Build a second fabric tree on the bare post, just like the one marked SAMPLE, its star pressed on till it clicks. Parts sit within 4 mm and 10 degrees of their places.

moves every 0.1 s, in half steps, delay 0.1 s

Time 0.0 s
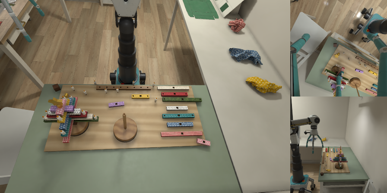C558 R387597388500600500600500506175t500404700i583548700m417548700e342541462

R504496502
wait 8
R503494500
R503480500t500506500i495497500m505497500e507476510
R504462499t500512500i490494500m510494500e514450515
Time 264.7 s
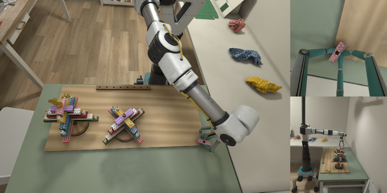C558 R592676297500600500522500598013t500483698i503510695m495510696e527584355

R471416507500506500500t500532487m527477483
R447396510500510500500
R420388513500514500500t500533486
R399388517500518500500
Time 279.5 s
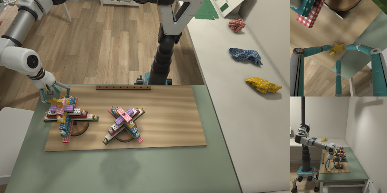C558 R406670349501600509401503486052t500468700i528516699m472516699e412578430

R503540503
R503530503
hold
hold
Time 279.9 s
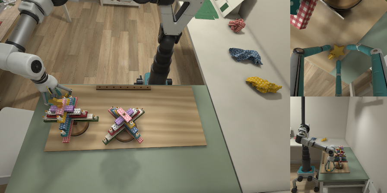C558 R407676349501600509401503485052t500468700i528516699m472516699e413579428

hold
Rt500503500i498499501m502499500
Rt500505500i496498501m504498500
Rt500505500m504498500
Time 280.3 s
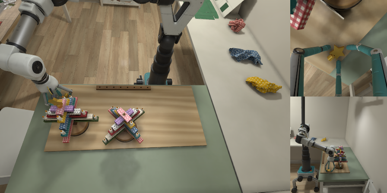C558 R407676349501600509401503485049t500469700i527516699m473515699e413579428

Rt500505500i495497500m504498500
Rt500505500m504498500
Rt500505500i495497500m504498500
Rt500505500i495497500m504498500
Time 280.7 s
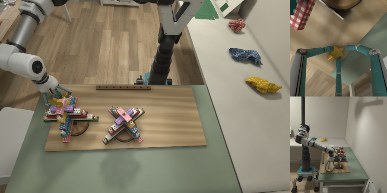C558 R407676348501600509401503485039t500477700i525515700m479512699e413579428

Rt500505500m504498500
Rt500501500i495497499m504497500
Ri494496500m499500500
Rt500507498i491495498m507495498
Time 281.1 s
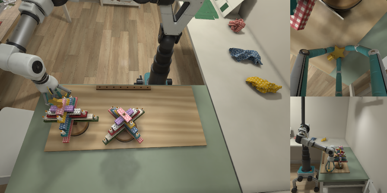C558 R407676348501600509401503485033t500479700i523513700m482511700e413579428

Rt500519493i481489493m519488492
Rt500528489i471482487m531481486
Rt500530488i476481488m528478485
R504494502t500530488i483481491m520475488
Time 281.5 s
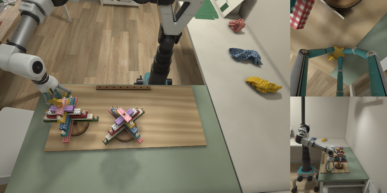C558 R406677349501600509401503485021t500482699i511512697m491512697e413579428

R504478502t500528489i483480491m519474488
R504454502i484480491m518473488
R504422502499500501500
R507396502497500503500i486481492m517472488
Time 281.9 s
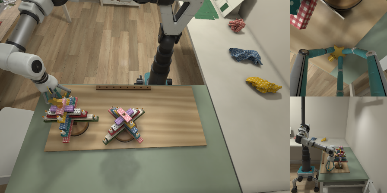C558 R407673349501600509401503485020t500481699i511510696m491511697e412578430

R519370497494502505500
R533358492488506511500i487481493m516472489
R554354485481510518500
R573358479473512524500i489481494m515472489
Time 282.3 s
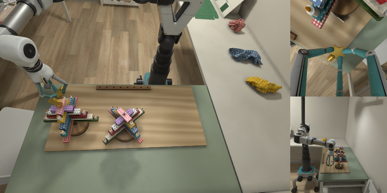C558 R410653347498600504401499486020t500480699i511509697m491510697e411577435

R593370474466516531500
R608384469459518535500i490482494m513471489
R619402464453520538500
R625416462450520537500t500531488i492482494m512471489
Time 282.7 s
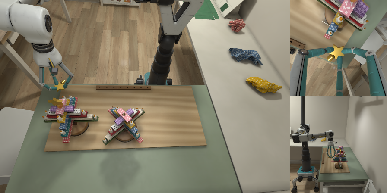C558 R423633341480597486402480497020t500479699i511509697m490509697e411576435

R626434460446520536500
R628446459445520534500
R628458459443518533500i493481494
R628466459442518531500
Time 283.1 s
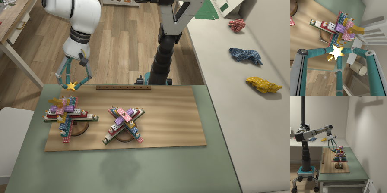C558 R441621333458583462409462517020t500478699i511508697m490509697e414571424

R628474459441516530500t500532488i494480494m512473490e557434369
R626480457441514530500
R624484457438512530500i495480494m511473490e602432339
R622492459439510528500e631436332
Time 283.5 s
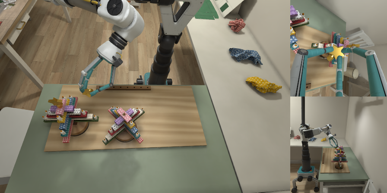C558 R461616325441558443419456539020t500478699i512507697m491508697e426561399

R615500463444508524500e667410339
R603500465448506523500e697384357
R592500467451504520500e725378381
R585502468452504522500e749402399
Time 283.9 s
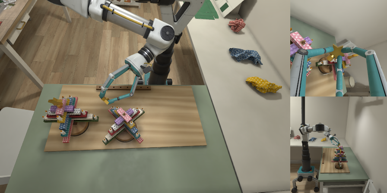C558 R478614317432529432427459555020t500478699i513507697m491508697e457545373

R581506470455502519500e748436422
R568510473463502515500e712474444
R553510481471500510500e656496466
R530508491483500505500e587504483
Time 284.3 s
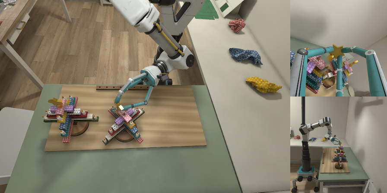C558 R491614312430505429432466565020t500478699i513507697m491508697e493537363

Rt500534488i495481495m510474491
hold
hold
hold
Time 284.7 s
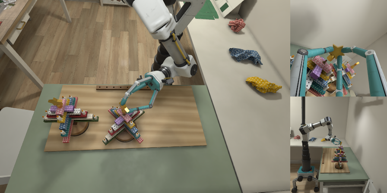C558 R493615311430500429432469567020t500478699i513507697m491509697e498537362

hold
R503500503497498497500
R501506501492498494500
R500510503490496493500e502510496
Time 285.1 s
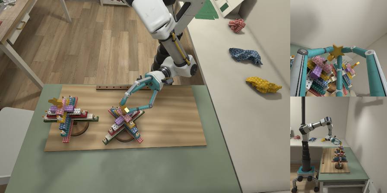C558 R493615311430500428431471567020t500478699i513507697m491509697e498538362

hold
R503506503
R503504503499500499500t499534487
R503508503
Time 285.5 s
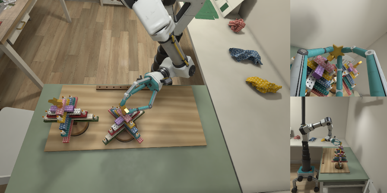C558 R493617311431500428430475567020t500478699i513507697m491509697e499539361

R503510503
R503510503
R503510503
R501508501
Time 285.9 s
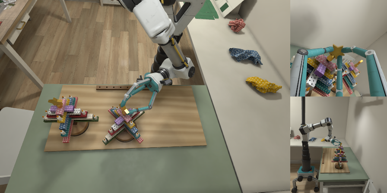C558 R493619311431500428430475567020t500478699i513507697m491509697e499541360

R501506501
hold
hold
R503498503
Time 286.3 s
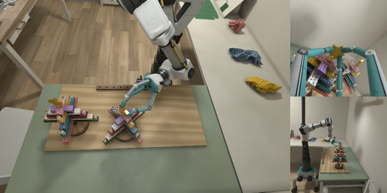C558 R493620311431500428430475567020t500478699i513507697m491509697e500542360

hold
Rt499531488i492488496m513481492
Rt500514495i498493498m505491497
Rt500499500i500499500m500499500
Rt500498500i501500500m499500500
Rt500499500i501500500m498500500
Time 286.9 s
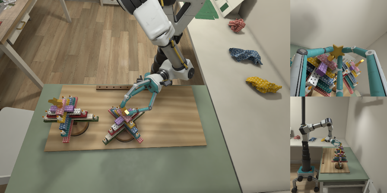C558 R493620311431500428430475567023t500476699i514508698m491510697e500542360

Rt500499500i502500500m497500500
Rt500497500i504501500m496501500
Rt500491500i511506501m485506501
Ri510506501
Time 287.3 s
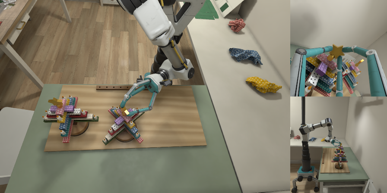C558 R493620311431500428430475567030t500472699i517509698m487511697e500542360

Rt500497500m490503501
Rt500502500i503502501m496501501
R512498513m498500501e523492501
R526498528e547492501
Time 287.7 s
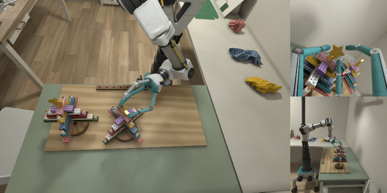C558 R493620311431500428430475567049t500468699i526515699m474516699e500541360

R539494540499500496500e555484504
R548490546499500487500e536480507
R538484538499502469500e492468515
R523478525498504450500
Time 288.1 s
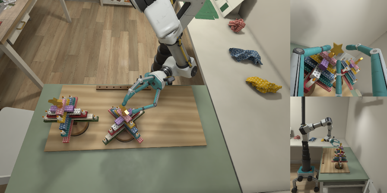C558 R499619317431502427429478567050t500468699i527515699m473516699e507538361

R509470510496508436500
R501466501495512426500
R497464494495516421500
R495464491496520419500
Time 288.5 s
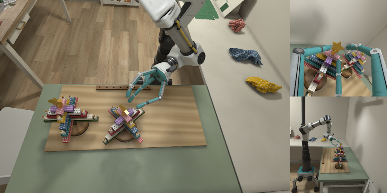C558 R500617318433525431429505570050t500468699i527515699m473516699e488529367

R492464488498524421500
R491464487499528422500
R489466485501534424500e374510561
R488468484503538427500
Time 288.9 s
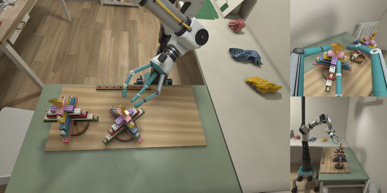C558 R499614317441554439449533579050t500468699i527515699m473516699e465528377

R488468484506542429500
R488470484507544431500
R485470481510548434500
R484474479511550435500
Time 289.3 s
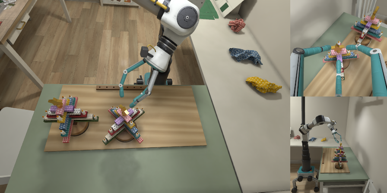C558 R498611315455577454485544589050t500468699i527515699m473516699e451533384

R484476479515554440500
R484478479518556443500
R484480479521558446500
R483484478523560449500e483530499
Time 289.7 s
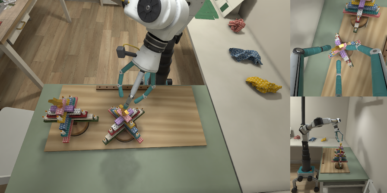C558 R496608313473593473527534590050t500468699i527515699m473516699e445539386

R481488479523558454500
R482494481524554461500
R486502485521544470500
R491510490518534478500
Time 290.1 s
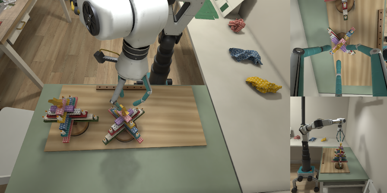C558 R494607310492599492561511579050t500468699i527515699m473516699e444543384

R495510494512522486500
hold
hold
R503498503
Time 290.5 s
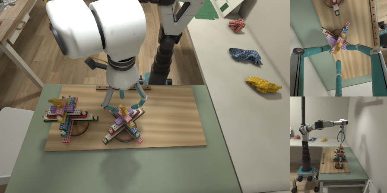C558 R493609309500600500570500571050t500468699i527515699m473516699e444545383

hold
hold
R503510503500504500500t500503500i497498500m503498500
R503520503500508500500t500508500i492495500m508495500
R503530503500508500500t500511500i490494500m510494500
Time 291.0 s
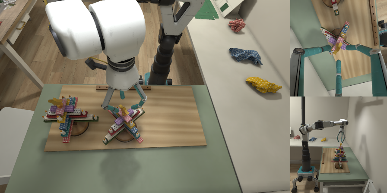C558 R494611309500600500572500570041t500473699i523513699m477513699e444546383

R504534502500506500500t500506500i499500500m504498500
R503534503t500506498i491495497m509495497
R503530503t500501500i498499500m501499500
R501520501t500502501i497498501m502499501
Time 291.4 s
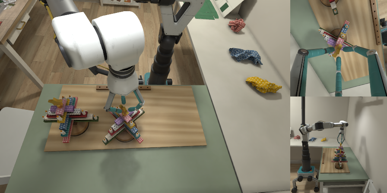C558 R494616309500600500573500568022t500481698i514508698m486508698e443548383

hold
R503502503t500508498i489494497m511494497
Rt500501500i499500500m500500501
R503498503i503502501m497502501
